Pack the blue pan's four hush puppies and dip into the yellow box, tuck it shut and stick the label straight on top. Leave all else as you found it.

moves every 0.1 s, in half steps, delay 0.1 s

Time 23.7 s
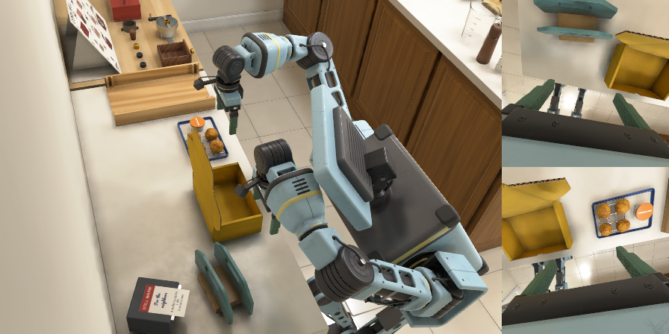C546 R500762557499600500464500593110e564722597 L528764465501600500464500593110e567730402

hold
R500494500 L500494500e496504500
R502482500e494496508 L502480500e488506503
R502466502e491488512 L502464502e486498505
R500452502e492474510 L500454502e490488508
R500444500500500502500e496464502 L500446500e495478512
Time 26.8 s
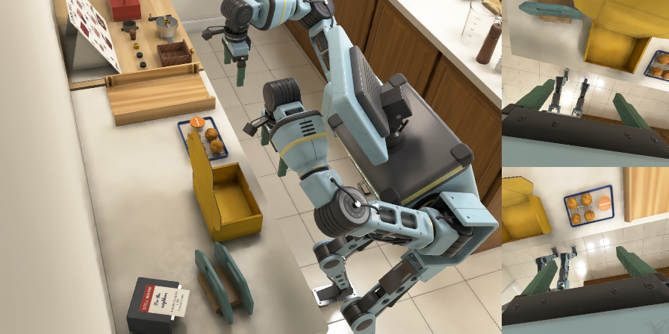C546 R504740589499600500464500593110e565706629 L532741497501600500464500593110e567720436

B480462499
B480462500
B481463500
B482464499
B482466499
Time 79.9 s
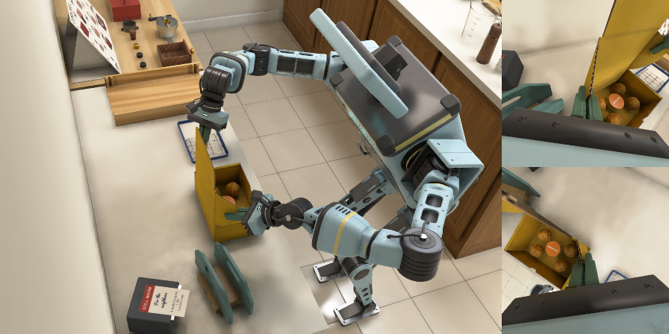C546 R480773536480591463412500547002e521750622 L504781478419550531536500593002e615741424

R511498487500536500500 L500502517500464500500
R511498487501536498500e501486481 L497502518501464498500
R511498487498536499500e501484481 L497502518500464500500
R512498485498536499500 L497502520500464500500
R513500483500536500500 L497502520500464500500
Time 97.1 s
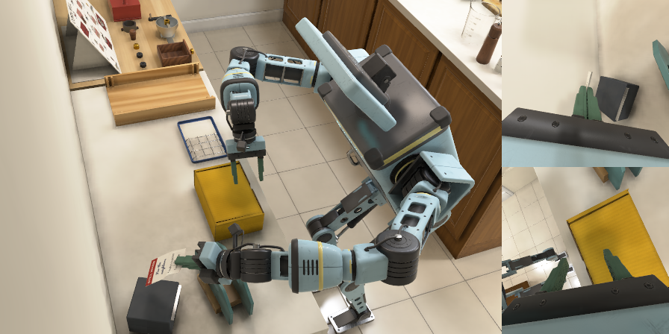C546 R517784516512591459401507487066e511748613 L477766429416545530546589497000e599732415

R472476496515550495500 L555500582501494532500
R467494496517552494500 L559506588502492529500e529462502
R462498494517552494463 L560506586501488520500e515460510
R461500496517552494500 L559512582500484511500e501468513
R461500496518552492500 L558514579500482504500e493478512
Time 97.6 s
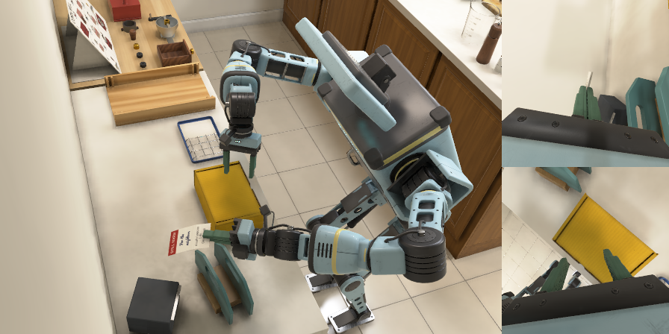C546 R509777514500595469406511533066e511739607 L491767451405522523523597501000e610724413

R462500494518550492500 L558516579500480500500e482496508
R462500494517550494500 L559516582500480500500e470514506
R463498495517552494500 L560516580500482500500e459528506
R465500496517552494500 L560516580500482500500e445540511
R463500495517552494500 L555516580500478500500e421548524
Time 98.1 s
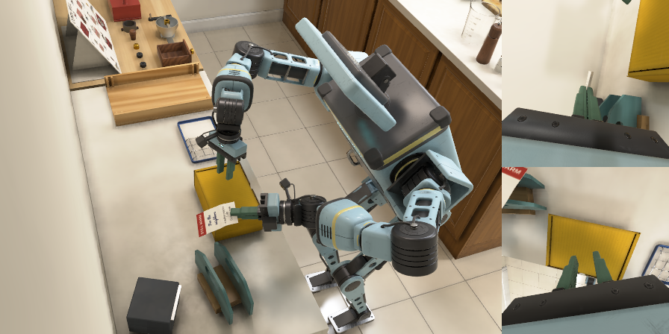C546 R499777513496599486434508575029e513734596 L508771473402520506520598504000e604724415

R463500497517550494500 L548520584500476500500e393544552
R475498497512536496500 L531526588499482502500e381536577
R490500498507516498500 L514530595497492507500e385532596
L494534596498496510500e396538600
L479538595498498510500e411546601
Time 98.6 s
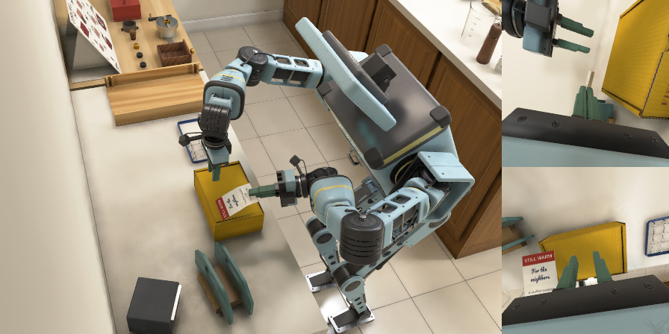C546 R492776512499600499465500594029e515732585 L518777496402519491518598506000e577734431

R500498500e500498500 L472542586496500509500e431546594
L473550573496500509500e447548585
L482548549
L492548522
L498536506500502500500
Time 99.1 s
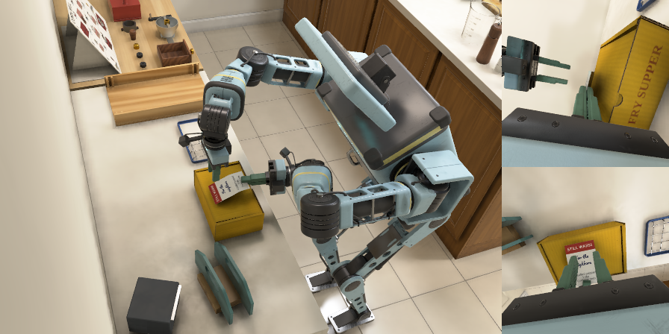C546 R492776513499600500465500594029e515732585 L513787516401511489510599504000e560747454

hold
L500502500
hold
hold
R503520497
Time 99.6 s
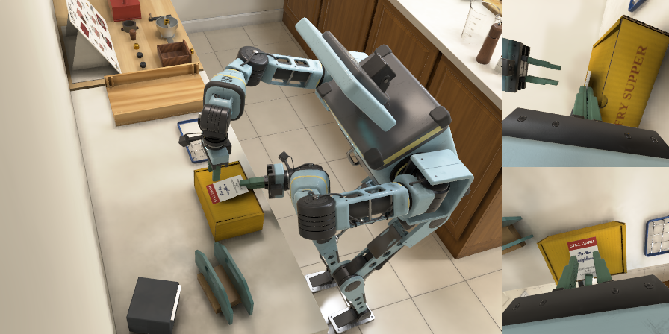C546 R492776513499600500465500594029e515732585 L513793517401510490510599504000e560750455

R508544495
R511564493
R510570495
R507566498
R503554499e494524504
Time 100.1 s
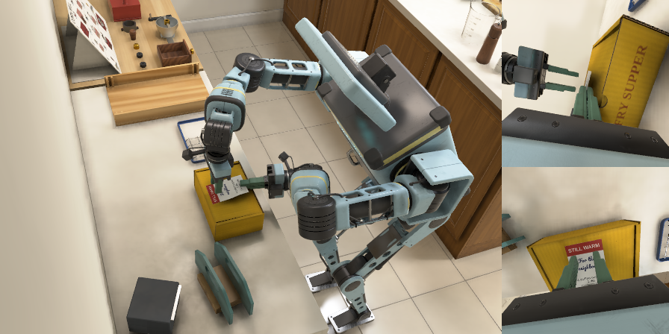C546 R494790511499600500465500594029e514738585 L513793517401510490510599504000e560750455

R501536498496500499500e496512505
R500520500496500499500
R500516500500500500500
R500516500506500502500 L500500500500500500513
R500516500506500500500
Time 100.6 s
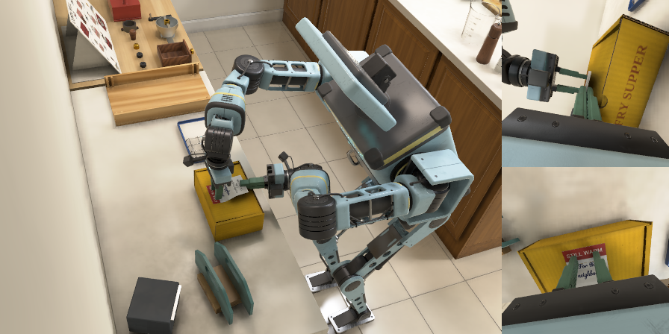C546 R494795511498600499465500594029e513740586 L512793517401511490510599504000e560750455

hold
hold
L500502500
L518498503
L545494504
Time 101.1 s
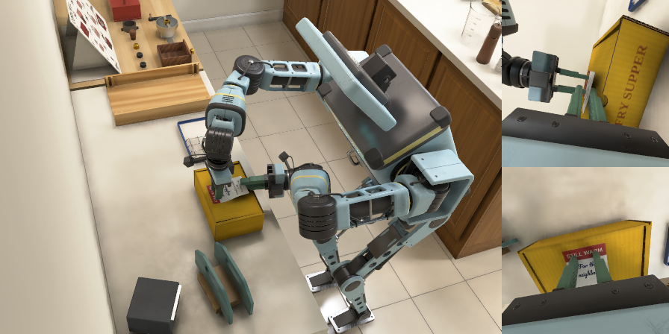C546 R494795511497600500465499594028e513740585 L513793517401510490510599504013e560750455

L561484491502500494500e504490489
L556470465504500489500e520472458
R497504501502500501500 L529462440506500483500e541454426
R497488501500500500500 L508458428508500479540e558448407
R520480510499500497500 L491454426510498478540
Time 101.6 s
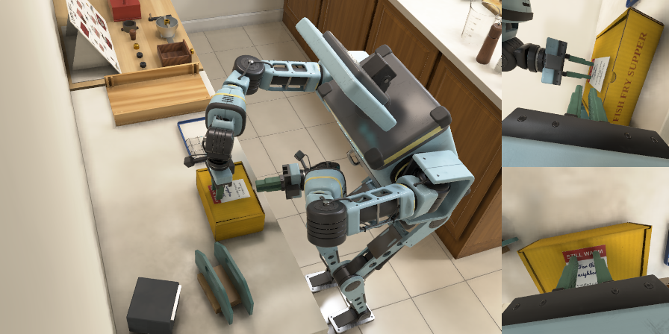C546 R494795511498600500464499593029e513740585 L524786509402520491520598507013e564745447

R552484522 L482454427510500478540
R552504522 L483456425508500479540e595450412
R526522510 L491456422508500479540e601454425
R506526502498500499500 L500460425507500481540e602462433
R500518500496500499500 L509468435506500483540
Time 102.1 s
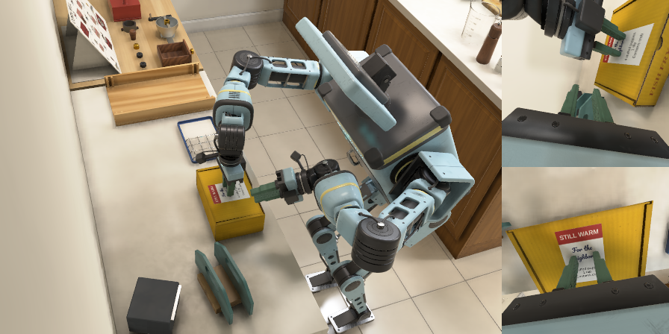C546 R502795515499600499464500593029e512739591 L521775491408538492537592514026e587732423

R500514500500500500500 L509480459504500489530
R500514500506500500500 L502492484
R500502500
R502486501501500498500
R522478508
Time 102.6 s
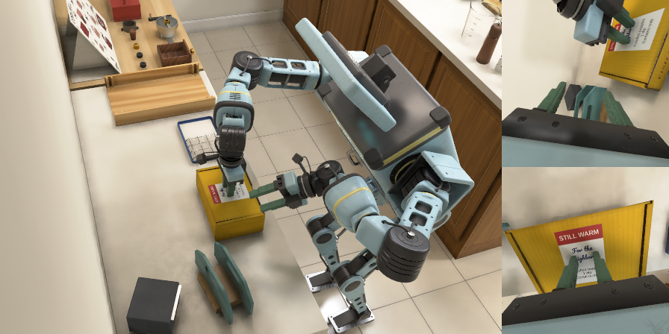C546 R503795514497600500465499594029e512740590 L523771482411546494544588517070e600729415

R552484520498500499500e499484525
R551504519e498494523
R526524512e498504512
R507528503499500497500
R500518500497500497500
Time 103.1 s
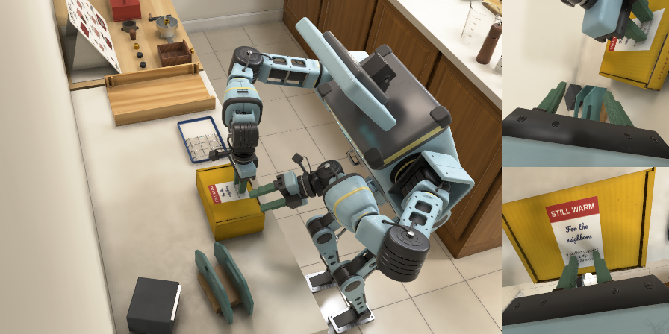C546 R511796518498600499465500594029e512738594 L522771482411546494544588517070e600728415

R500512500500500500500
R500512500506500502500
R500486500
R497452501501500498540
R492426522499500497540
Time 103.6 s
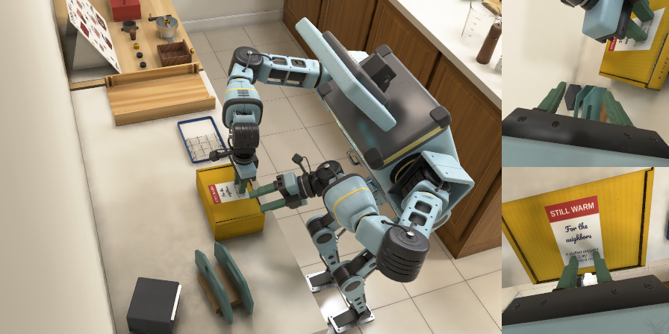C546 R511794518498600500465499594029e512738594 L522771481411546494544588517070e600729415

R486426555499500497539
R479444580e504472581
R476460593 L500500500
R474468599
R474470599
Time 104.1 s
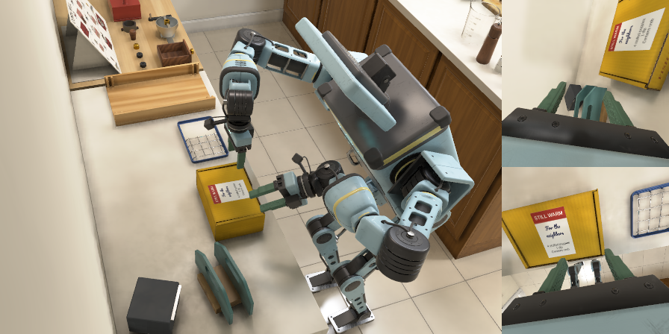C546 R507779533499600499465500594070e513731610 L522771482411546494544588517070e600729415

R478474588
R481478574
R487486546
Re507492515
R499500502
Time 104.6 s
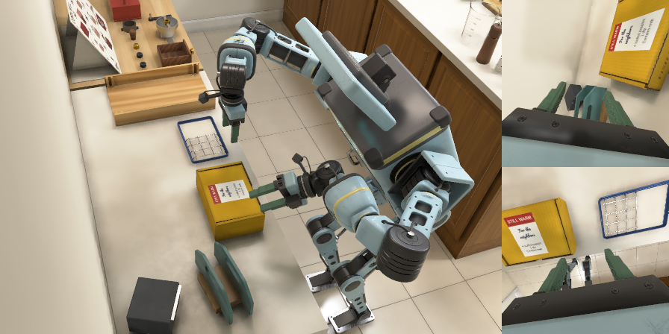C546 R502773554499600499465501594070e517732629 L522771482411546494544588517070e600729415

hold
hold
hold
hold
hold
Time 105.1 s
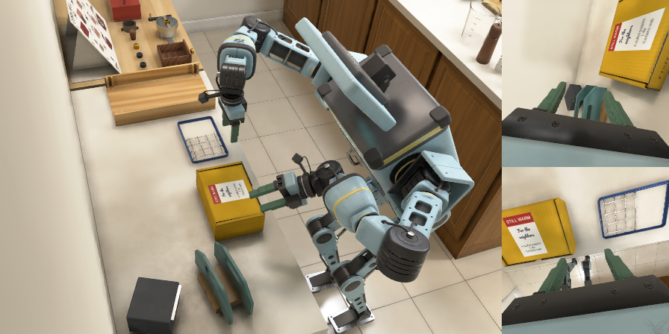C546 R502773554499600499465500594070e517731629 L522771481411546494544588517070e600729415

hold
hold
hold
hold
hold
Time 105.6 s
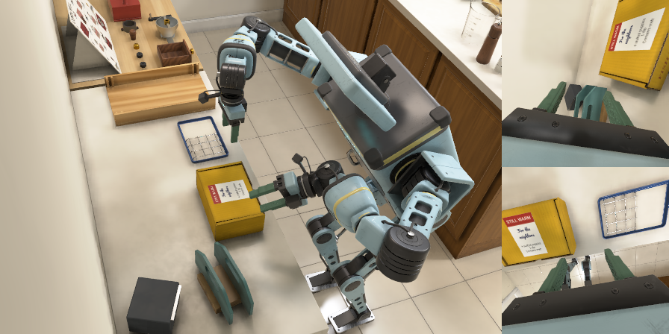C546 R502773554499600499465500594070e517731629 L522771481411546494544588517070e600729415

done
